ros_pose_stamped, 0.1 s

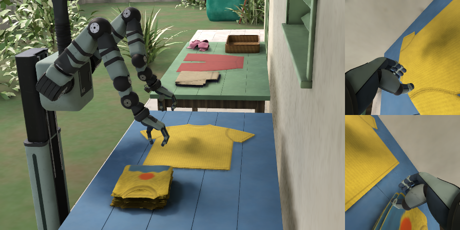R 492 -232 936, 0 0 -100, 100 1 0, 33, tips 13 16 104, 18 62 105, 3 62 105, -10 63 102. L 460 172 932, 1 0 -100, -96 -28 -1, 33, tips 13 -16 104, 18 -62 105, 3 -62 105, -10 -63 102. Base. Camera 850 -1842 1640, -17 93 -34, 99 17 -4
right_pose: {position: {x: 0.4924, y: -0.2325, z: 0.9356}, orientation: {x: 0.703, y: 0.712, z: -0.001, w: 0.000}}
right_gripper: {position: 0.0331}
right_thumb: {thumb_x: 0.0129, thumb_y: 0.0164, thumb_z: 0.1043}
right_index: {index_x: 0.0176, index_y: 0.0620, index_z: 0.1049}
right_middle: {middle_x: 0.0034, middle_y: 0.0623, middle_z: 0.1052}
right_ring: {ring_x: -0.0104, ring_y: 0.0632, ring_z: 0.1023}
left_pose: {position: {x: 0.4605, y: 0.1715, z: 0.9323}, orientation: {x: -0.801, y: 0.599, z: -0.001, w: 0.003}}
left_gripper: {position: 0.0331}
left_thumb: {thumb_x: 0.0126, thumb_y: -0.0163, thumb_z: 0.1044}
left_index: {index_x: 0.0176, index_y: -0.0619, index_z: 0.1051}
left_middle: {middle_x: 0.0035, middle_y: -0.0621, middle_z: 0.1050}
left_ring: {ring_x: -0.0104, ring_y: -0.0631, ring_z: 0.1022}
base: {forward: 0.0000, left: 0.0000, turn_left: 0.000}

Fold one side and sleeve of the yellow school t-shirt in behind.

right_pose: {position: {x: 0.4778, y: -0.2111, z: 0.9030}, orientation: {x: 0.703, y: 0.711, z: 0.000, w: 0.000}}
right_thumb: {thumb_x: 0.0129, thumb_y: 0.0166, thumb_z: 0.1043}
right_index: {index_x: 0.0176, index_y: 0.0623, index_z: 0.1054}
right_middle: {middle_x: 0.0034, middle_y: 0.0629, middle_z: 0.1054}
right_ring: {ring_x: -0.0104, ring_y: 0.0631, ring_z: 0.1023}
left_pose: {position: {x: 0.4351, y: 0.1715, z: 0.8994}, orientation: {x: -0.808, y: 0.589, z: -0.003, w: 0.002}}
left_gripper: {position: 0.0333}
left_thumb: {thumb_x: 0.0125, thumb_y: -0.0161, thumb_z: 0.1046}
left_index: {index_x: 0.0176, index_y: -0.0627, index_z: 0.1052}
left_middle: {middle_x: 0.0035, middle_y: -0.0622, middle_z: 0.1051}
left_ring: {ring_x: -0.0104, ring_y: -0.0630, ring_z: 0.1022}
